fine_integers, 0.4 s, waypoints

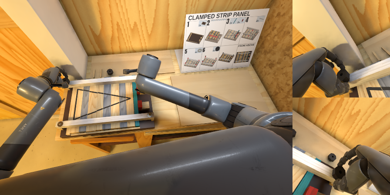R 532 -99 97, 1 0 -100, 97 -23 1, 19, tips 16 22 124, 26 73 125, 6 44 68, -13 41 59. L 572 303 97, 22 -5 -98, -97 -11 -21, 20, tips 16 -21 123, 26 -72 125, 6 -44 68, -13 -41 60. Base. Head -12 63. Camera 110 -13 679, 44 -9 -89, -21 -98 0
53198,-9881,9684,24586,19373,133,1947,1550,2226,12359,2586,7278,12534,560,4368,6756,-1329,4056,5942,57242,30323,9697,-22422,20167,-2915,2024,1620,-2135,12337,2582,-7225,12502,560,-4393,6756,-1329,-4055,5954,0,0,0,-2087,11024

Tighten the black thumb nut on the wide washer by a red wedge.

53482,-9896,9689,15965,27119,211,2231,1660,2129,12355,2604,7219,12534,560,4365,7391,-1328,4053,6572,57139,30235,9703,-27880,9873,-1903,2103,1676,-2178,12334,2561,-7248,12502,560,-4393,7111,-1329,-4054,6309,2,3,2,-2111,10995
